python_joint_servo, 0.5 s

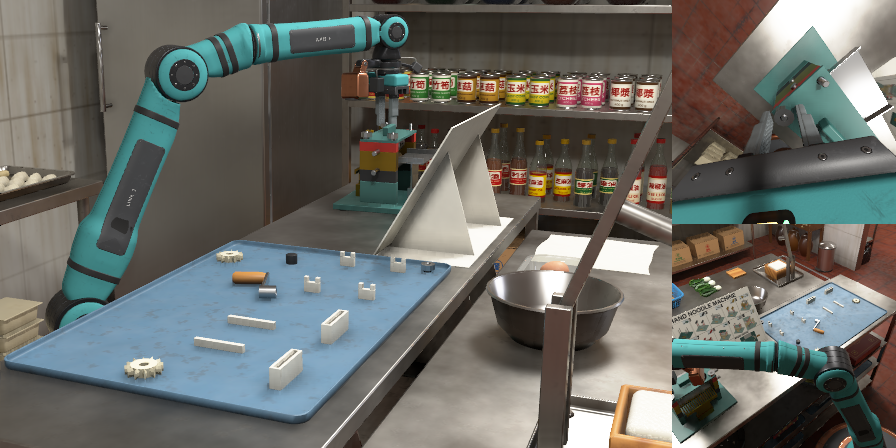R joints -54 19 67 0 94 168, 525 639 190, 0 0 -100, 92 -40 0, 34. Base. Camera 1422 -1436 495, -43 87 -25, 89 45 0
arm.servo_j([-0.944, 0.340, 1.162, -0.002, 1.633, 2.929])
arm.gripper.move(0.034)
base.move(0.000, 0.000, 0.000)

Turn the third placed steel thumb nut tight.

arm.servo_j([-0.943, 0.341, 1.161, -0.001, 1.635, 2.440])
